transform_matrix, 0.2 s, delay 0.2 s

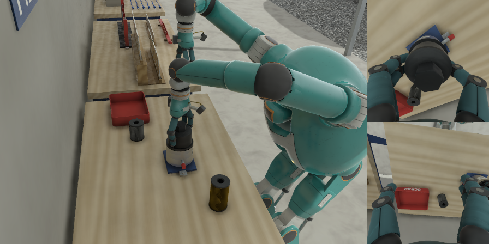R 407 -268 225, 0 0 -100, 0 100 0, 126, tips 0 -75 146, 12 74 147, -12 74 147. L 517 -4 112, 0 0 -100, 73 68 0, 71, tips 0 46 145, 12 -42 146, -12 -42 147. Base. Camera 840 885 775, -30 -79 -54, -94 34 2
right matrix: -1.000 0.001 0.001 0.407 0.001 1.000 0.001 -0.268 -0.001 0.001 -1.000 0.225; gripper: 0.126; thumb: 0.000 -0.075 0.146; index: 0.012 0.074 0.147; middle: -0.012 0.074 0.147
left matrix: -0.684 0.729 -0.003 0.517 0.729 0.684 0.000 -0.004 0.002 -0.003 -1.000 0.112; gripper: 0.071; thumb: 0.000 0.046 0.145; index: 0.012 -0.042 0.146; middle: -0.012 -0.042 0.147
base: 0.000 0.000 0.000

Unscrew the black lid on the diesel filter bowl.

right matrix: -1.000 0.001 0.000 0.407 0.001 1.000 0.001 -0.268 0.000 0.001 -1.000 0.225
left matrix: -0.948 0.318 -0.002 0.518 0.318 0.948 -0.002 -0.003 0.001 -0.003 -1.000 0.112; gripper: 0.056; thumb: 0.000 0.018 0.140; index: 0.012 -0.020 0.142; middle: -0.012 -0.019 0.143
